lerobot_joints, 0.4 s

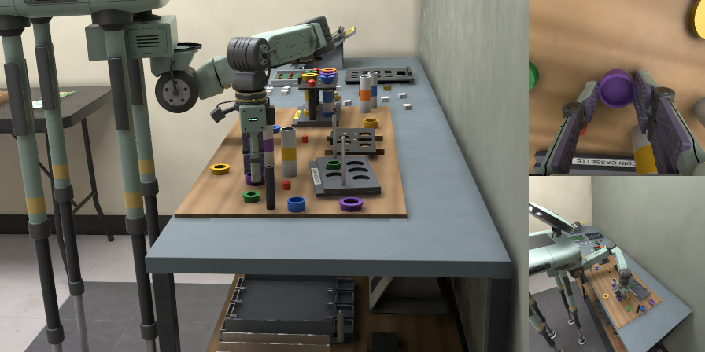R joints 3 107 79 117 70 91 56, 404 -374 38, 0 0 -100, -4 100 0, 40. Torso joints 573. Base. Camera 385 -1836 502, 2 95 -31, 100 -4 -5
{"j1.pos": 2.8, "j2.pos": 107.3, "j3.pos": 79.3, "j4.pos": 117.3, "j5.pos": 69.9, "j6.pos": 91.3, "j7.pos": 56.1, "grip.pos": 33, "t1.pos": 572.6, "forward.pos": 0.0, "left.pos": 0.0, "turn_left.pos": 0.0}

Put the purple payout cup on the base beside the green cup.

{"j1.pos": 2.5, "j2.pos": 108.7, "j3.pos": 77.0, "j4.pos": 115.8, "j5.pos": 67.7, "j6.pos": 93.1, "j7.pos": 56.9, "grip.pos": 0, "t1.pos": 572.5, "forward.pos": -0.1, "left.pos": 0.0, "turn_left.pos": 0.0}
